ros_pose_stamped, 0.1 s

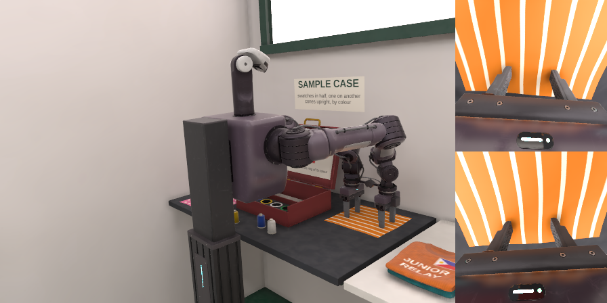R 572 -213 13, 0 0 -100, 100 3 0, 65. L 566 -53 13, 0 0 -100, -100 -4 0, 65. Base. Camera -730 -1028 653, 55 81 -21, 81 -58 -8
right_pose: {position: {x: 0.5720, y: -0.2130, z: 0.0132}, orientation: {x: 0.696, y: 0.718, z: 0.001, w: 0.001}}
right_gripper: {position: 0.0649}
left_pose: {position: {x: 0.5660, y: -0.0530, z: 0.0132}, orientation: {x: -0.721, y: 0.693, z: 0.000, w: 0.002}}
left_gripper: {position: 0.0652}
base: {forward: 0.0000, left: 0.0000, turn_left: 0.000}

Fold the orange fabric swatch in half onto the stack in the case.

right_pose: {position: {x: 0.5718, y: -0.2127, z: 0.0104}, orientation: {x: 0.696, y: 0.718, z: 0.002, w: 0.001}}
right_gripper: {position: 0.0647}
left_pose: {position: {x: 0.5658, y: -0.0525, z: 0.0104}, orientation: {x: -0.721, y: 0.693, z: 0.000, w: 0.001}}
left_gripper: {position: 0.0656}
